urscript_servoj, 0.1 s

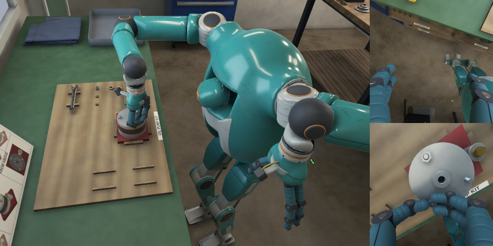R joints 83 52 -63 118 87 -94 -140, 383 -103 88, 0 1 -100, -72 -69 0, 3, tips 0 -12 129, 12 7 130, -12 9 130. L joints 95 129 -61 134 -57 97 -59, 233 399 265, 1 0 -100, 0 -100 0, 126, tips 0 75 145, 12 -74 147, -12 -74 147. Torso joints 470. Base. Camera 602 619 822, -36 -62 -69, -90 43 7
servoj([1.4549, 0.9014, -1.1069, 2.0677, 1.5150, -1.6367, -2.4463]) # right
rq_move(249) # right
set_thumb([0.000, -0.012, 0.129]) # right
set_index([0.012, 0.007, 0.130]) # right
set_middle([-0.012, 0.009, 0.130]) # right
servoj([1.6581, 2.2447, -1.0588, 2.3307, -0.9977, 1.6843, -1.0230]) # left
rq_move(0) # left
set_thumb([0.000, 0.075, 0.145]) # left
set_index([0.012, -0.074, 0.147]) # left
set_middle([-0.012, -0.074, 0.147]) # left
set_torso([0.470])
set_base([0.000, 0.000, 0.0000])

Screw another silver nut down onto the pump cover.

servoj([1.4432, 0.8983, -1.0931, 2.0683, 1.5053, -1.6468, -1.9947]) # right
rq_move(255) # right
set_thumb([0.000, -0.009, 0.127]) # right
set_index([0.012, 0.005, 0.129]) # right
set_middle([-0.012, 0.006, 0.128]) # right
set_base([0.000, 0.000, -0.0001])
